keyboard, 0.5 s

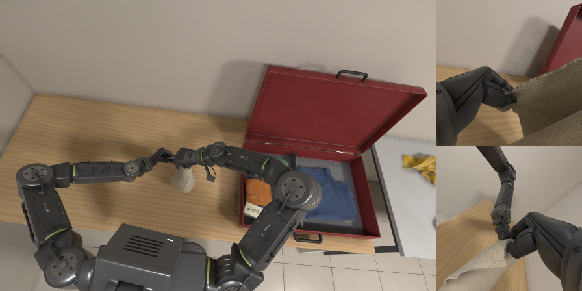R -56 842 325, -31 95 3, -94 -32 10, 0, tips 11 30 103, 17 37 104, 3 40 106, -11 39 103, -23 40 92. L -84 964 409, 87 49 -1, -2 1 -100, 0, tips 12 -33 105, 19 -44 106, 2 -41 106, -11 -38 103, -23 -40 91. Base. Camera 1965, 11 89 45, 99 -12 0

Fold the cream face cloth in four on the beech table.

R> a7 f6 s4 l1 L> a11 r12 w14 i5 e14 j9
